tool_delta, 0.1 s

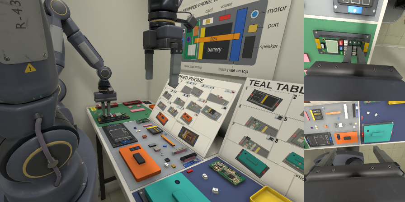R 23 53 413, 0 100 0, 50 0 -87, 110. L -245 306 802, 0 100 0, -87 0 -49, 14. Base. Camera 348, 1 28 96, 100 -3 0

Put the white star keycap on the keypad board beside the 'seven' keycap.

R500500500500500500500 L491502491500499497505 B500500500
